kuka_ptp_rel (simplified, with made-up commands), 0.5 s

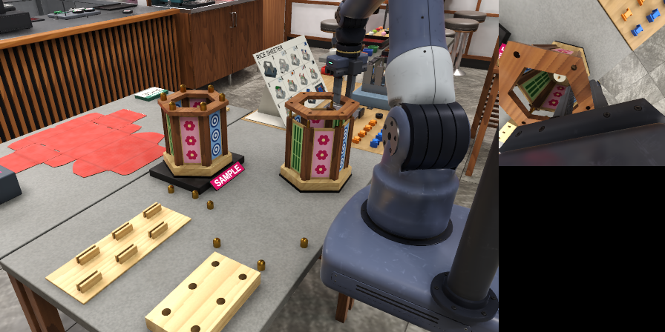R joints 54 37 82 0 61 -26, 340 -385 239, 1 0 -100, -47 -88 0, 32. Torso joints 588. Base. Camera -20 666 628, 47 -73 -49, -84 -54 -1

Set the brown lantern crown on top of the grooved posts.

PTP_REL {A1 -0.25, A2 1.44, A3 0.06, A4 -0.33, A5 -1.05, A6 0.40}
GRIP(0.0)
